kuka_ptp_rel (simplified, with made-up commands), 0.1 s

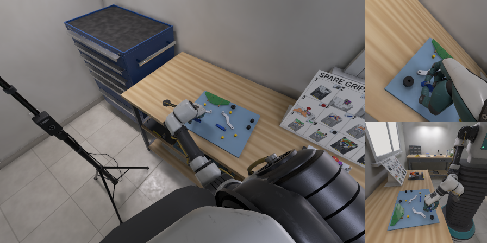R joints 9 4 92 -30 -80 59, 459 -350 838, 2 -4 -100, 51 -86 4, 2, tips 18 34 106, 20 59 108, 6 44 68, -9 40 60, -21 40 55. Torso joints 400. Base. Head -31 53. Camera 59 -42 1494, 51 -31 -80, -52 -85 0

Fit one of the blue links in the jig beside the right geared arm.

PTP_REL {A1 0.23, A2 -0.10, A3 0.51, A4 -0.04, A5 -0.63, A6 -0.39}
GRIP(0.0)
SET_middle({middle_x 0.0, middle_y 0.0, middle_z -1.8})
SET_ring({ring_x 0.1, ring_y 1.1, ring_z -1.7})
SET_little({little_x -0.5, little_y -0.2, little_z -2.0})
